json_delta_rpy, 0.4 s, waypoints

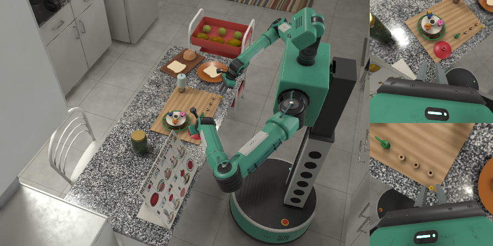R 460 -282 61, 35 20 -91, 52 -85 1, 25. L 510 181 201, 35 -45 -82, -79 -62 1, 22. Base. Camera 213 1365 1647, 19 -63 -75, -96 -27 -1

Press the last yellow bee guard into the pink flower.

{"right": {"position": {"x": 0.6, "y": 0.7, "z": -1.6}, "rotation": {"roll": 0.0, "pitch": 0.1, "yaw": 0.0}}, "left": {"position": {"x": 0.2, "y": 0.0, "z": -0.3}, "rotation": {"roll": -0.1, "pitch": 0.0, "yaw": 0.0}}, "base": {"forward": 0.0, "left": 0.1, "turn_left": 0.0}}
